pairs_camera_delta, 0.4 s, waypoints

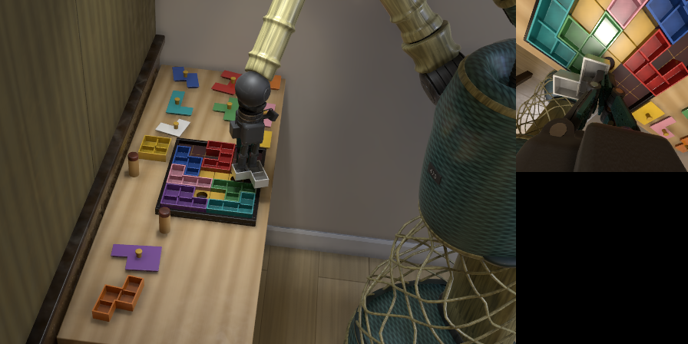R -31 -30 1876, -8 75 65, -31 -64 70, 2. Camera 1291, 7 -75 -65

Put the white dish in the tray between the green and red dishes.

position x=+4 y=-28 z=+44 rotation rx=-1.4 ry=+16.8 rz=+14.5 grip=-2
